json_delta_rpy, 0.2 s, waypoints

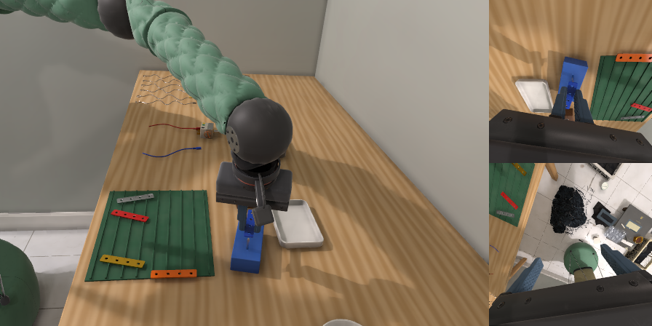R 642 16 268, 0 0 -100, 0 -100 0, 110. L 1050 320 78, -17 22 -96, -82 -57 1, 15. Camera 1376 -111 498, -55 68 -49, 75 66 8

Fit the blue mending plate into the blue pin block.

{"right": {"position": {"x": -0.7, "y": 0.2, "z": 0.4}}, "left": {"position": {"x": -0.4, "y": 0.5, "z": -4.2}, "rotation": {"roll": 0.1, "pitch": -0.2, "yaw": -0.2}, "grip": 0.00}}
